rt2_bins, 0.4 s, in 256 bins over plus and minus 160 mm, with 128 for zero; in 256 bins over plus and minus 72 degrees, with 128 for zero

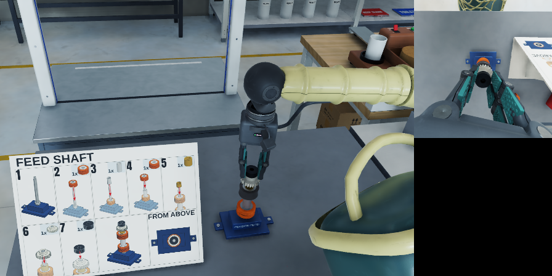R 521 -249 212, 0 0 -100, 70 71 0, 29. Base. Camera 42 306 850, 60 -51 -61, -62 -78 4

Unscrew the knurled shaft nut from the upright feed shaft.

0 128 128 128 128 128 208 208 128 128 128
